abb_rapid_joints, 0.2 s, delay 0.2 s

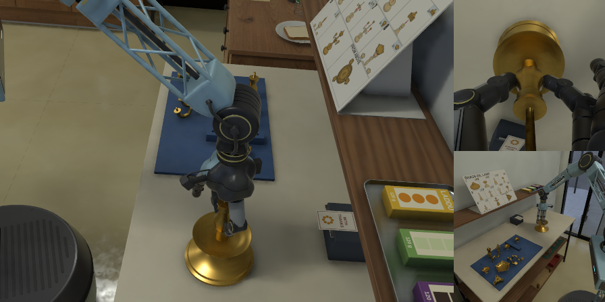R joints 64 51 28 88 -29 49 -118, 584 -538 137, 0 1 -100, -3 100 1, 34, tips 0 -30 175, 30 95 176, 0 27 177, -30 95 176. Torso joints 563. Camera 301 -1159 906, 31 70 -65, 94 -34 8
MoveAbsJ [64.1,50.9,28.2,87.7,-28.6,49.2,-117.7], vmax, fine, tool0;
g_MoveTo 34.0;
Set_thumb [0.0,-29.9,175.1];
Set_index [30.3,94.5,176.3];
Set_middle [0.0,27.4,177.3];
Set_ring [-30.3,95.5,176.2];
Set_torso [563.3];

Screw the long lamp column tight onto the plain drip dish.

MoveAbsJ [57.5,48.6,17.4,87.7,-16.9,46.8,-79.3], vmax, fine, tool0;
g_MoveTo 19.0;
Set_thumb [0.0,1.1,162.2];
Set_index [30.3,95.1,176.3];
Set_middle [0.0,-18.2,154.3];
Set_ring [-30.3,94.8,176.6];
